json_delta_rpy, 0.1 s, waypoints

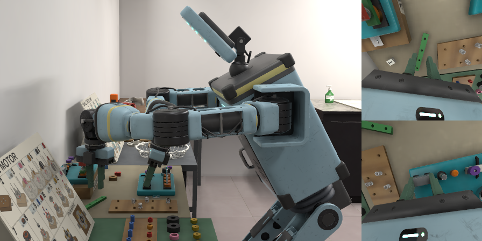R 447 64 843, 32 0 -95, -2 -100 0, 37. L 609 161 864, 0 0 -100, -90 43 0, 26. Base. Camera 446 1525 1297, -8 -98 -16, -100 7 2

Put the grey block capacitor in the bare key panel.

{"right": {"position": {"x": 0.2, "y": 0.0, "z": -0.1}, "rotation": {"roll": 0.2, "pitch": 0.5, "yaw": 0.1}, "grip": 0.23}, "left": {"position": {"x": 4.1, "y": 8.6, "z": -7.0}}, "base": {"forward": 0.2, "left": -0.4, "turn_left": 0.0}}
